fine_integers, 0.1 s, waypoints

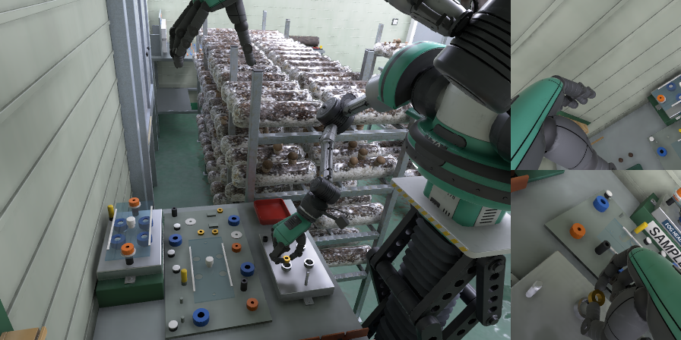R 330 -121 59, 0 1 -100, 97 23 0, 7, tips 18 31 106, 18 62 108, 6 45 63, -10 42 56, -22 42 51. L 532 -51 604, 0 0 -100, -100 0 0, 96, tips 15 12 123, 21 -106 124, 4 -106 125, -13 -107 122, -28 -104 102. Base. Camera 604 525 720, -22 -85 -48, -97 22 6
33009,-12052,5934,-19436,-24630,-133,717,1781,3105,10650,1782,6173,10797,642,4472,6279,-1036,4208,5613,-2192,4156,5117,53232,-5121,60415,22214,-22209,-53,9600,1504,1198,12309,2112,-10565,12424,395,-10619,12530,-1256,-10690,12154,-2812,-10440,10220,0,0,0

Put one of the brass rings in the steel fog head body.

32265,-12382,5603,-18990,-24861,-37,0,1781,3306,10550,1882,5772,10599,642,4472,6365,-1036,4307,5513,-2123,4066,5214,53240,-5067,60480,22220,-22221,-7,9600,1503,1197,12309,2112,-10565,12424,395,-10619,12530,-1256,-10691,12154,-2812,-10440,10220,31,-28,-1
